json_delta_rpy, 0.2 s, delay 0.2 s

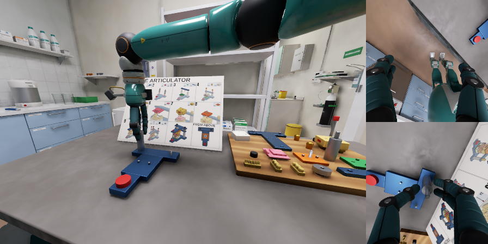R 583 -62 79, 3 -1 -100, 96 -29 3, 27, tips 0 -23 146, 12 21 146, -12 21 146. L 398 227 232, 0 0 -100, 0 -100 0, 126, tips 0 75 145, 12 -74 147, -12 -74 147. Base. Head -24 14. Camera 193 -38 206, 88 -39 -25, -41 -91 0

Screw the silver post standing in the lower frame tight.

{"right": {"rotation": {"roll": 0.0, "pitch": 0.0, "yaw": -0.7}, "grip": 0.11, "thumb": {"thumb_x": 0.0, "thumb_y": 5.8, "thumb_z": -0.5}, "index": {"index_x": 0.0, "index_y": -5.1, "index_z": 0.1}, "middle": {"middle_x": 0.0, "middle_y": -4.9, "middle_z": 0.1}}}
